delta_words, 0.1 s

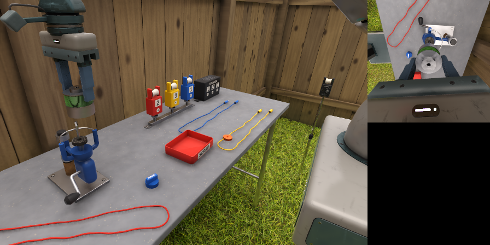R -224 169 472, 0 100 1, -87 0 50, 57. Camera 1181, 1 45 89, 100 -2 0

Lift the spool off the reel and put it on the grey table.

R right 28 down 6 away 30 tipaway 0 close 10
